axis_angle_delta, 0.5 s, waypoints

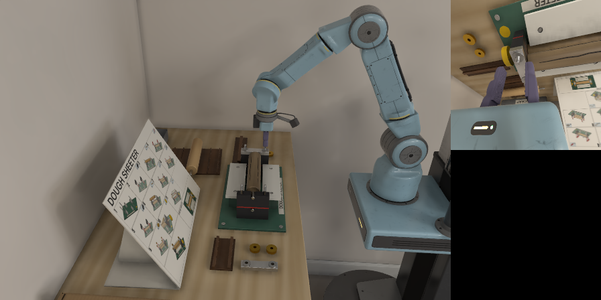R 494 -30 148, 0 -1 -100, 0 100 -1, 34. Base. Camera 521 1126 783, 8 -86 -50, -100 -9 -1

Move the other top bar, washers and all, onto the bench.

position: 0.0 0.1 -3.8; rotation: -0.89 0.28 -0.37 0.1
